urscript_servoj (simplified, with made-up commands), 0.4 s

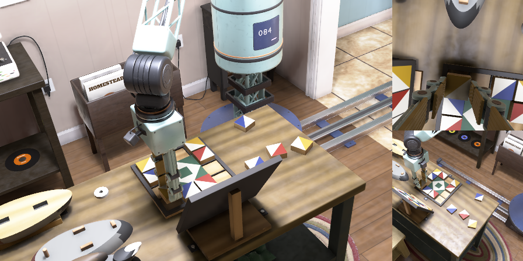R joints 47 62 66 0 53 43, 703 -723 70, -1 1 -100, -100 0 1, 47. Torso joints 146. Camera 1565 -1041 944, -71 34 -61, 49 87 -9
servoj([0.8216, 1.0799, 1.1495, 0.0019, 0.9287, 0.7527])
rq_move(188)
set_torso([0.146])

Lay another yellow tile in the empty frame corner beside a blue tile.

servoj([0.8224, 1.0761, 1.1632, 0.0020, 0.9006, 0.7602])
rq_move(196)
